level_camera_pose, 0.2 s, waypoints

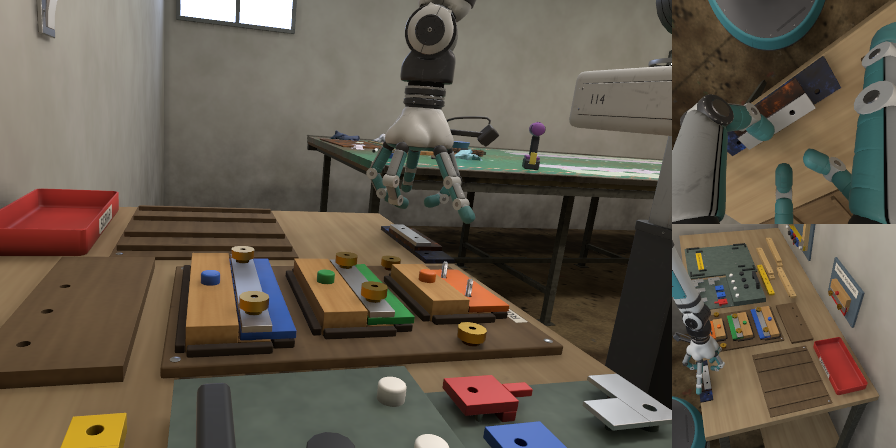R 129 140 752, 0 100 -1, -97 0 -25, 39, tips 0 -28 132, 108 -35 134, 16 22 132, -16 22 133, -112 -36 130. Base. Camera 195, 2 23 97, 100 -8 0
R532535438500600499403500475039t500500500i500500500m500500500r500500500l500500500 B500500500

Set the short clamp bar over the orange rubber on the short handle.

R532538441500600500403500474039i504499496r500500499l498500498 B500499500
